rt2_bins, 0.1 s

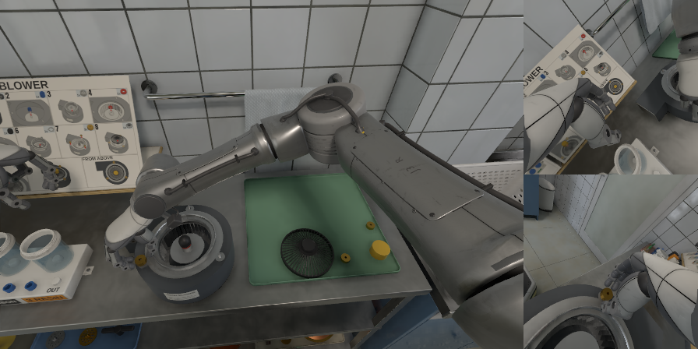R 455 257 121, 0 0 -100, -40 92 0, 29, tips 15 29 134, 26 74 135, 7 74 135, -11 44 71. L 531 436 280, 0 0 -100, -94 34 0, 40, tips 14 -22 134, 25 -79 135, 7 -79 135, -11 -43 71. Base. Camera 138 -5 669, 72 -7 -69, -9 -100 0

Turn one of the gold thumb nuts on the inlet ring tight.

0 128 128 128 129 128 165 185 128 129 128 128 127 128 128 128 128 128 128 128 128 128 128 128 128 128 155 128 128 128 128 128 128 128 128 128 128 128 128 128 128 128
